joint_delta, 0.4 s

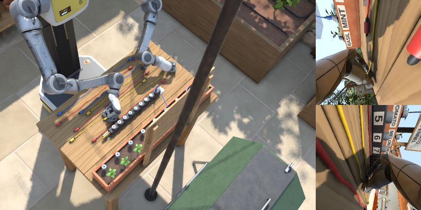R joints 48 25 -88 84 6 -110 64, 605 -205 7, -7 -82 -57, 100 -8 0, 0, tips 18 40 122, 19 63 124, 7 47 70, -11 45 62. L joints 38 40 -76 89 -5 -98 56, 614 354 8, -6 82 -57, -100 -7 -1, 0, tips 18 -40 122, 19 -63 123, 7 -48 68, -11 -46 61. Torso joints 789. Base. Camera 1229 -707 1708, -25 41 -88, 72 68 11

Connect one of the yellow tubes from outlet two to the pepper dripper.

R509511516538501470484500t502519492i504482491m500501497r500502497 L506513515539505473480501t501485493i502514493m500498497r500498497 B500500500
